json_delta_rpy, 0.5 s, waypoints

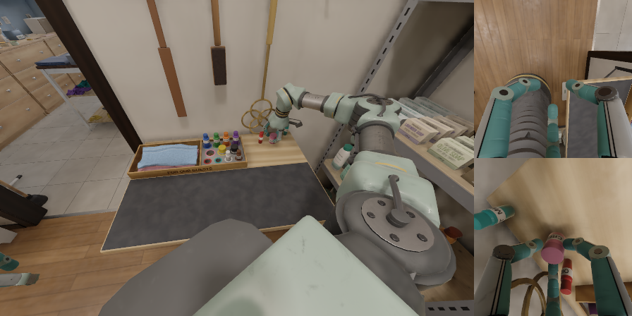R 505 -575 44, 20 -11 -97, -7 99 -12, 37, tips 0 -27 147, 23 13 147, -23 14 147. L 390 300 145, 18 1 -98, 98 1 18, 48, tips 0 32 147, 27 -16 147, -28 -16 147. Base. Head -36 46. Camera 90 -48 547, 56 -40 -72, -58 -81 0

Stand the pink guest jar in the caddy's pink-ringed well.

{"right": {"position": {"x": 0.3, "y": 0.5, "z": 0.3}, "rotation": {"roll": 0.0, "pitch": 0.2, "yaw": -0.1}, "grip": 0.12, "thumb": {"thumb_x": 0.0, "thumb_y": 8.4, "thumb_z": -2.4}, "index": {"index_x": -10.3, "index_y": -6.2, "index_z": -3.9}, "middle": {"middle_x": 11.0, "middle_y": -6.7, "middle_z": -3.7}}, "left": {"position": {"x": 0.0, "y": 0.5, "z": -0.5}, "rotation": {"roll": -0.1, "pitch": -0.7, "yaw": 0.3}, "thumb": {"thumb_x": 0.0, "thumb_y": 0.2, "thumb_z": 0.0}, "index": {"index_x": 0.0, "index_y": 0.2, "index_z": 0.1}, "middle": {"middle_x": 1.4, "middle_y": 1.6, "middle_z": -0.2}}, "base": {"forward": -0.1, "left": -0.1, "turn_left": 0.0}}
